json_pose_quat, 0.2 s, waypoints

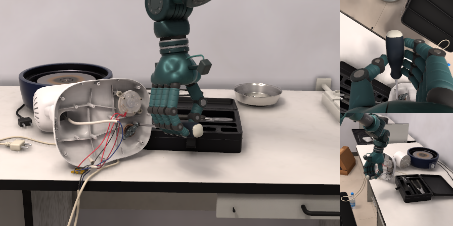R 447 369 131, -20 -12 -97, -56 83 1, 24, tips 0 -23 145, 35 19 147, 12 20 146, -12 18 146, -35 16 146. Camera -571 403 510, 94 -1 -33, 0 -100 2
{"arm": {"position": [0.447, 0.369, 0.131], "rotation": [0.115, 0.294, -0.949, 0.030], "gripper": 0.024, "thumb": [0.000, -0.023, 0.145], "index": [0.035, 0.019, 0.147], "middle": [0.012, 0.020, 0.146], "ring": [-0.012, 0.018, 0.146], "little": [-0.035, 0.016, 0.146]}}

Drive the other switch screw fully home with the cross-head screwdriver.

{"arm": {"position": [0.449, 0.368, 0.131], "rotation": [0.130, 0.287, -0.949, -0.024], "gripper": 0.009, "thumb": [0.000, 0.004, 0.133], "index": [0.035, 0.007, 0.143], "middle": [0.012, 0.006, 0.141], "ring": [-0.012, 0.007, 0.143], "little": [-0.035, 0.003, 0.142]}}
